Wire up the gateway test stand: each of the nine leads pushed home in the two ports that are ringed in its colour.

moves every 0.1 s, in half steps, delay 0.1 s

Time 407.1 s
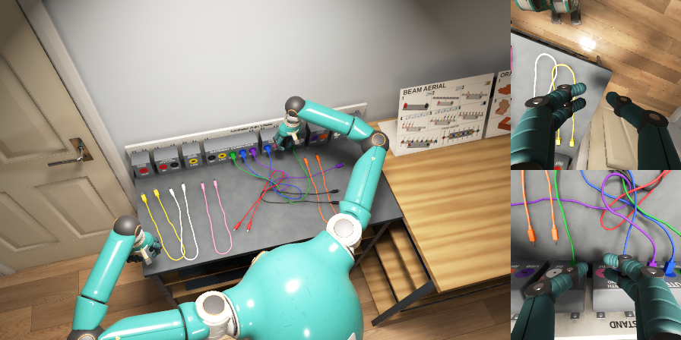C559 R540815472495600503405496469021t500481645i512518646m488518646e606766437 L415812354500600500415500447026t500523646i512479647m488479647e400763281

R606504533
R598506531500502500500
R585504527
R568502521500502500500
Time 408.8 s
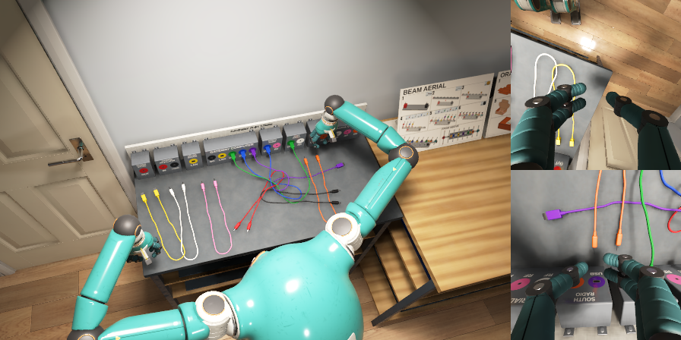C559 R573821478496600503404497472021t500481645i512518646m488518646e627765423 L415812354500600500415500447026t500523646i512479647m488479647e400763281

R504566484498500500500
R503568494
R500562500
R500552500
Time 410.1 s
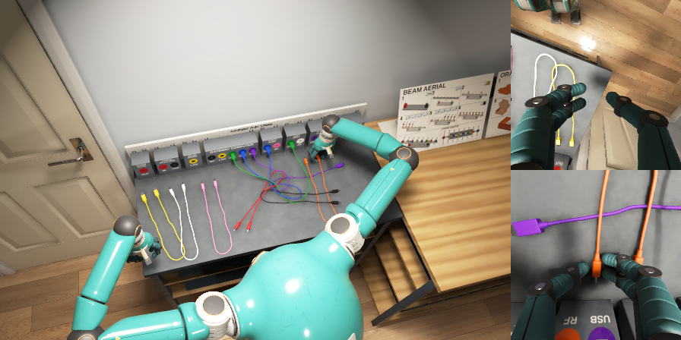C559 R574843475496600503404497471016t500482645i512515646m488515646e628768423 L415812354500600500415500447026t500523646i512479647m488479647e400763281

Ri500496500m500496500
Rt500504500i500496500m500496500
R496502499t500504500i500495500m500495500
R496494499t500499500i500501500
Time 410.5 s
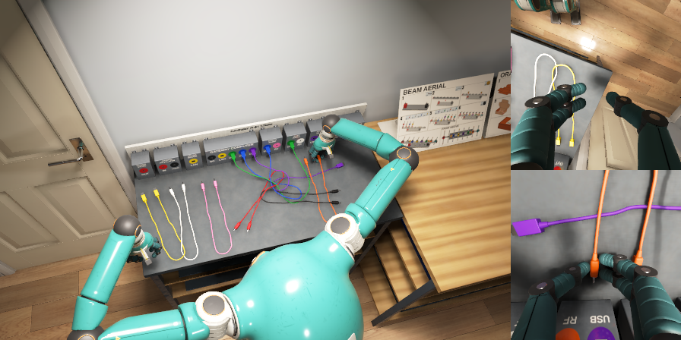C559 R574843475496600503404497471011t500484645i512512647m488511646e628769423 L415812354500600500415500447026t500523646i512479647m488479647e400763281

R496480499t500499500i500501500m500498500
R498464500t500508497i500493497m500495498
R500458500t500517493i500487495m500490495
R502462500t500522490i500483493m500486493
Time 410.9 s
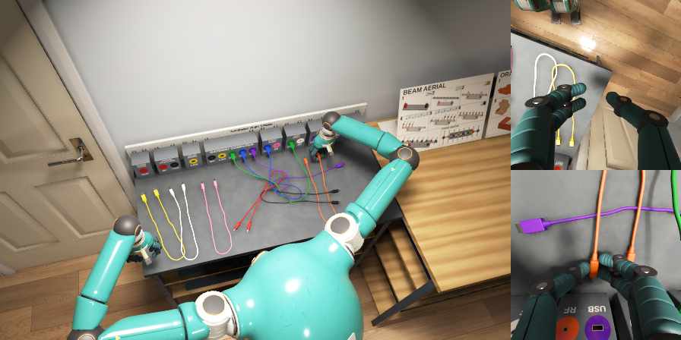C559 R574838475496600502404496471008t500485645i512511646m488509646e629768423 L415812354500600500415500447026t500523646i512479647m488479647e400763281

R500470500t500518492i500486494m500488494
R500482500t500514494i500489496m500491496
R500490500
hold
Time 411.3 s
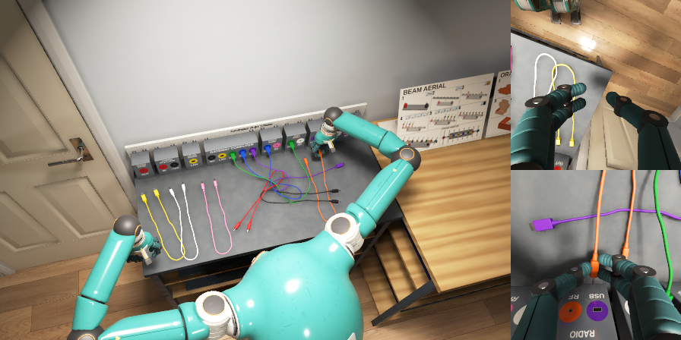C559 R574832475495600502404496471007t500486645i512511647m488509646e629766422 L415812354500600500415500447026t500523646i512479647m488479647e400763281

Ri500488495
hold
R500500500
R503492496
R507482491
R517466484
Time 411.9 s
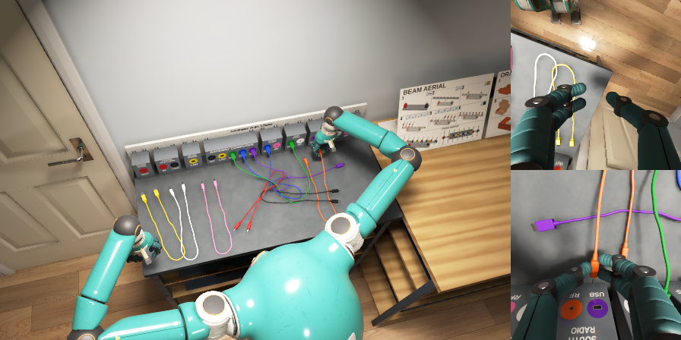C559 R574831474495600502404496471007t500486645i512511647m488509646e629766422 L415812354500600500415500447026t500523646i512479647m488479647e400763281

R529454480500498498500
R551446484502496498500
R572446491502496500500
R592460504502496498500
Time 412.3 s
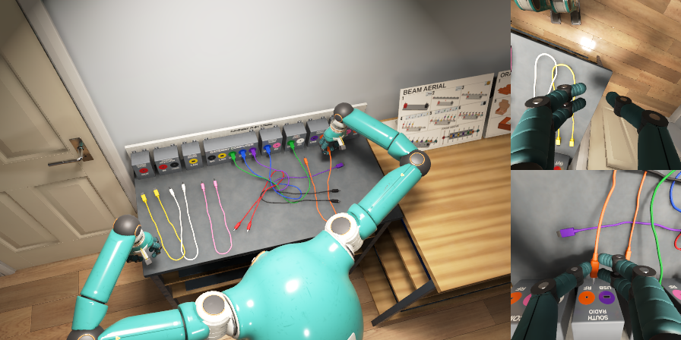C559 R583820471496600503405498469007t500486645i512511647m488509646e634763415 L415812354500600500415500447026t500523646i512479647m488479647e400763281

R604480520502494498500
R608500533502494498500
R602514544505496497500
R587530554505496497500
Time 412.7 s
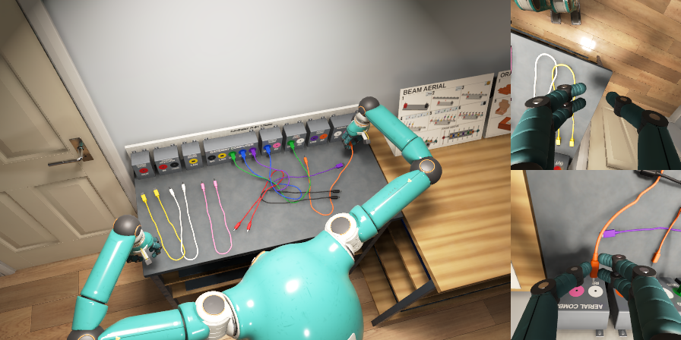C559 R605817476497600505406499466007t500486645i512511647m488509646e639759407 L415812354500600500415500447026t500523646i512479647m488479647e400763281

R566544559503496496500i500487494m500489495
R540548555t500516492i500485493m500488494
R521542548502498498500t500518491i500484492m500486493
R509530534t500517492i500485493m500488494
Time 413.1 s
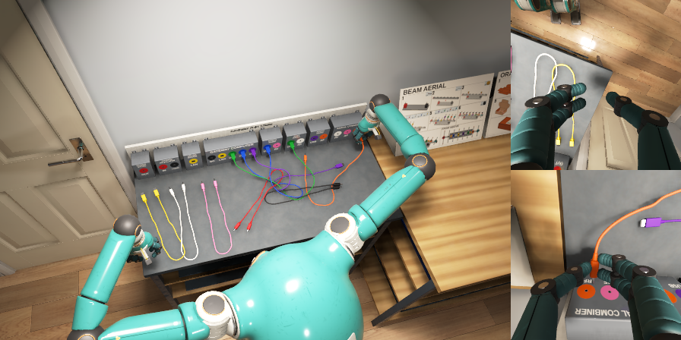C559 R617826488498600506407500464006t500486645i512510646m488508646e637762412 L415812354500600500415500447026t500523646i512479647m488479647e400763281

R503520521t500513494i500488495m500491496
R501510508
hold
R500500500
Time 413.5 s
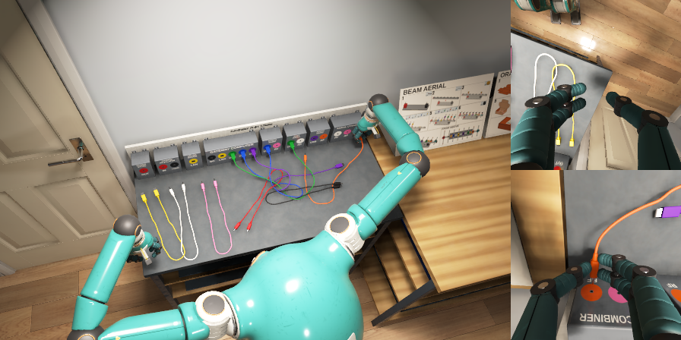C559 R618830492498600507407501463007t500486645i512510646m488508646e634765416 L415812354500600500415500447026t500523646i512479647m488479647e400763281

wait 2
R499500504
R498498510500498500500
R498498512
R498500512
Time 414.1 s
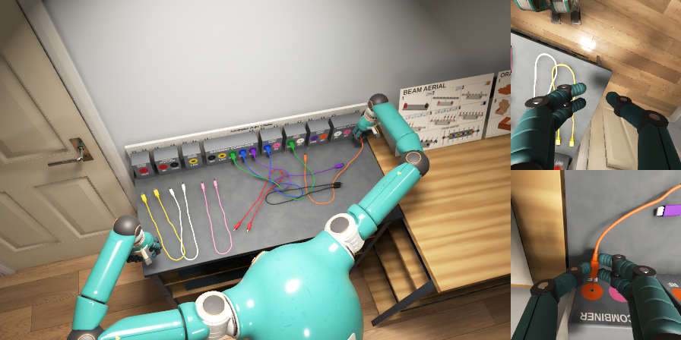C559 R618830493498600507407501463007t500486645i512510646m488508646e634765417 L415812354500600500415500447026t500523646i512479647m488479647e400763281

R498500512
R496500512
R496500514
R496500514
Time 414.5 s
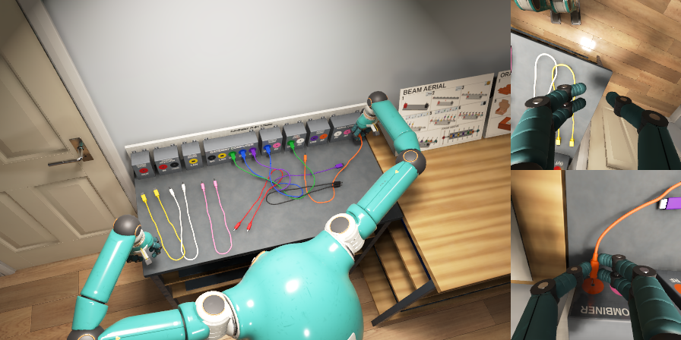C559 R618830495498600507407501462007t500486645i512510646m488508646e632766419 L415812354500600500415500447026t500523646i512479647m488479647e400763281

R496500514
R496500514t500516493i500486494m500489495
Rt500518492i500485493m500488494
Rt500519490i500483492m500486493
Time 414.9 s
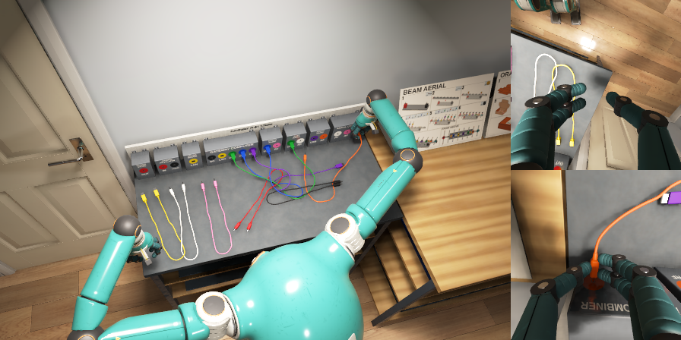C559 R617829497498600506407501463007t500486645i512511646m488509646e630768421 L415812354500600500415500447026t500523646i512479647m488479647e400763281

Rt500519491m500486494
hold
R497500508500500500500t500522488i500480490m500483492
R496500514t500528484i500476487m500479489
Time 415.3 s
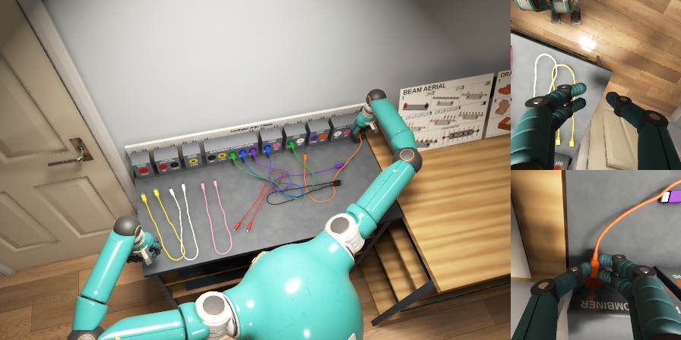C559 R617829498498600506407501463006t500486645i512511646m488508646e630768421 L415812354500600500415500447026t500523646i512479647m488479647e400763281

R495498519i500475487m500478489
R493498521t500528484m500478488
R493500521
hold
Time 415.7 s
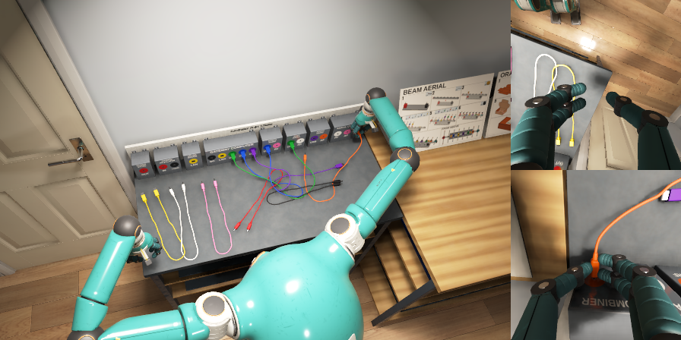C559 R617829498499600505407501463006t500487644i512511646m488509646e629769423 L415812354500600500415500447026t500523646i512479647m488479647e400763281

hold
hold
hold
hold
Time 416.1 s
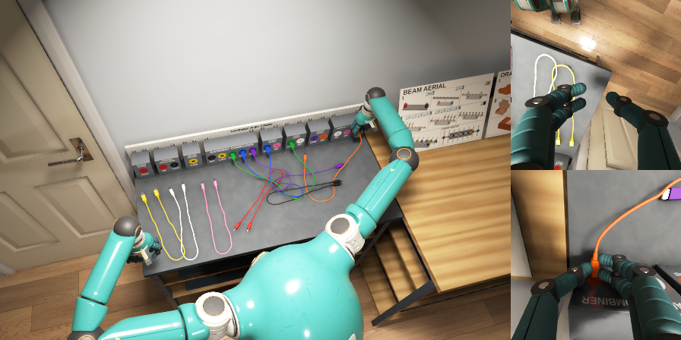C559 R617829499499600505407501463005t500487644i512511646m488509646e628769423 L415812354500600500415500447026t500523646i512479647m488479647e400763281

R494500513
R494500511t500519490i500483493m500485493
R497500506t500505498i500496499m500496499
R500500500t500499500i500501500m500501500
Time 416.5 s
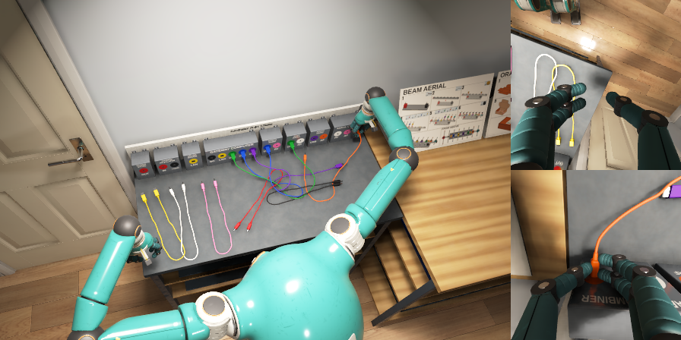C559 R617829499499600505407501463006t500487644i512511647m488509646e628769423 L415812354500600500415500447026t500523646i512479647m488479647e400763281

R501500496t500498500i500502500m500502500
Rt500497500i500503500m500503500
R502500498t500497500i500504500m500504500
R503498496t500497500
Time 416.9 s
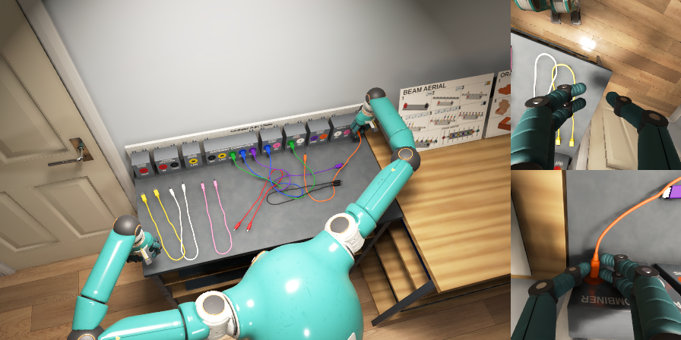C559 R617829499498600506407501463012t500484645i512514647m488512646e629768422 L415812354500600500415500447026t500523646i512479647m488479647e400763281

R501488492t500499500i500504500m500505500
R500474486t500499501m500504500
R500456476m500504500
R487444468500502500500
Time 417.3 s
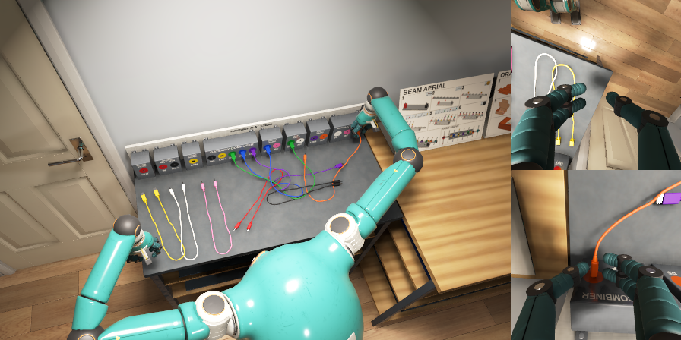C559 R617825496498600506407501463019t500481645i512518647m488517646e631767420 L415812354500600500415500447026t500523646i512479647m488479647e400763281

R456444461500506502500t500499500
R424454458498512502500
R400476464498516502500
R387496472498518502500
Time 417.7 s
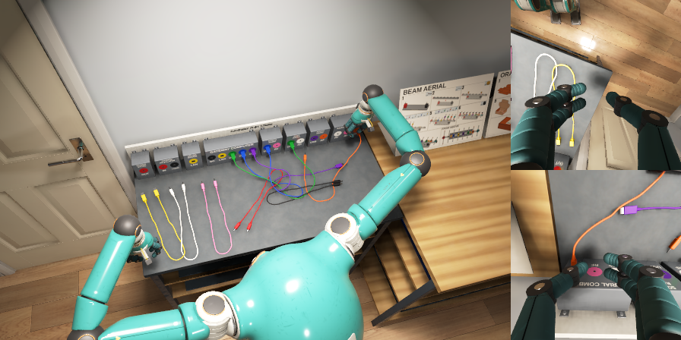C559 R606814488498600507405500469021t500481646i512518647m488518647e634763415 L415812354500600500415500447026t500523646i512479647m488479647e400763281

R382504478495520503500
R384506480497520504500e468508536
R388508479497518504500e464502535
R394506479497516504500e462506537
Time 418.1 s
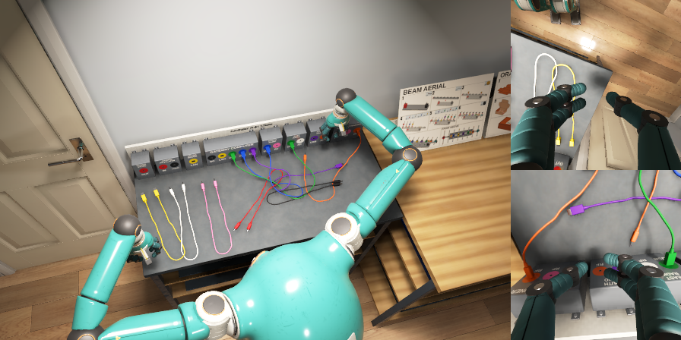C559 R581815483497600505402498483021t500480645i512519647m488518647e629764421 L415812354500600500415500447026t500523646i512479647m488479647e400763281

R410506482498514502500
R431506487498510500500
R455504491500506502500
R473500494
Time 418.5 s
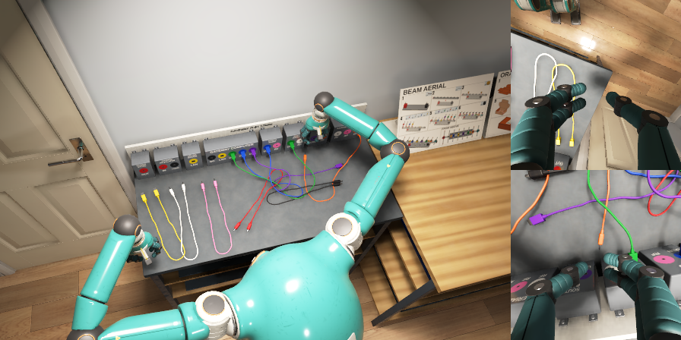C559 R563816479497600504400497492021t500480645i512519647m488518647e621766428 L415812354500600500415500447026t500523646i512479647m488479647e400763281

R488500496
hold
hold
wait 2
R500506498498502500500
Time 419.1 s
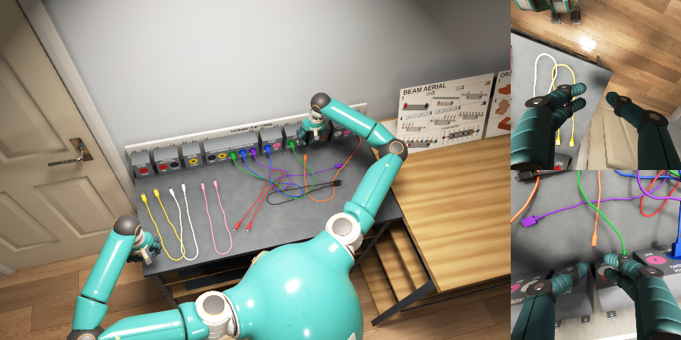C559 R560816478496600505400496492021t500480645i512519647m488518647e620766429 L415812354500600500415500447026t500523646i512479647m488479647e400763281

R501514494
R501526492500504500500
R502536490500506500500
R502550490498510500500
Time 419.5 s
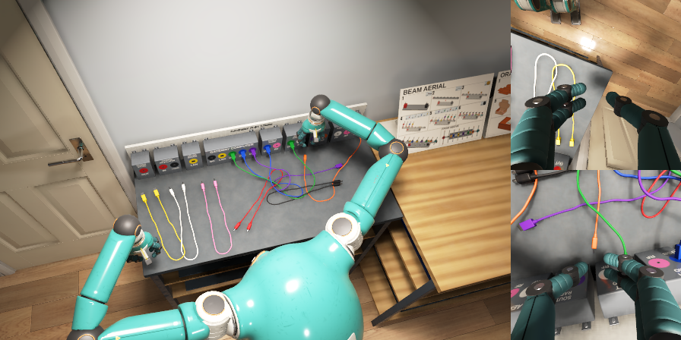C559 R560820477496600504400496494021t500480645i512519647m488518647e620767429 L415812354500600500415500447026t500523646i512479647m488479647e400763281

R501560492496512499500
R501564496498508500500
R500564498500504500500
R500556498
